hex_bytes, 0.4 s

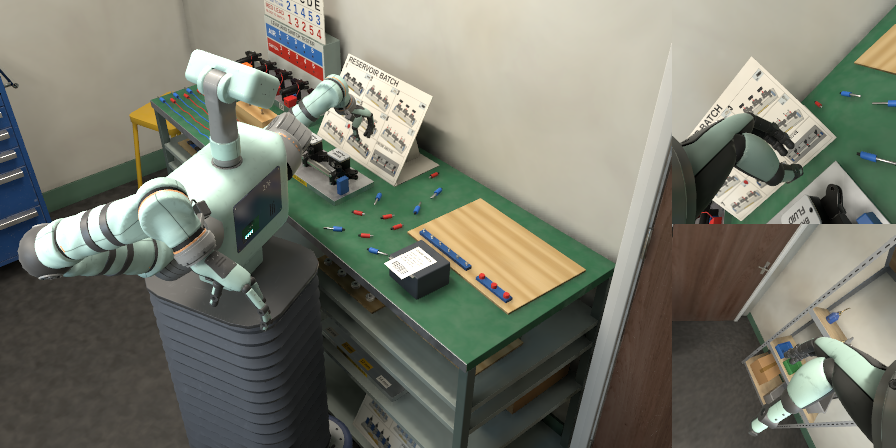R -184 779 812, 0 100 0, 88 0 -47, 81, tips 13 -10 103, 18 89 104, 3 90 105. L 33 1092 1872, 0 100 0, -78 0 -62, 21, tips 13 -22 105, 20 -55 105, 6 -55 105. Base. Camera 1284, -3 60 80, 100 4 0

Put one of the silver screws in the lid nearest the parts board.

803805800800800800000800800800800800800800800800C8570074B80180B7FACF98017E37FB7F7810806800806807800800800
